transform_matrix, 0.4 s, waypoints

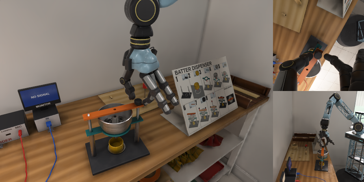R 637 -64 227, 0 -1 -100, -97 26 0, 34, tips 0 -30 176, 30 123 159, 0 28 178, -30 125 156. Camera 465 406 520, 32 -82 -47, -93 -37 2
matrix: -0.258 -0.966 -0.002 0.637 -0.966 0.258 -0.007 -0.064 0.008 0.000 -1.000 0.227; gripper: 0.034; thumb: 0.000 -0.030 0.176; index: 0.030 0.123 0.159; middle: 0.000 0.028 0.178; ring: -0.030 0.125 0.156

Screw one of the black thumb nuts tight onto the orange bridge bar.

matrix: 0.017 -1.000 0.000 0.637 -1.000 -0.017 -0.004 -0.064 0.004 0.001 -1.000 0.224; index: 0.030 0.126 0.156; ring: -0.030 0.125 0.157
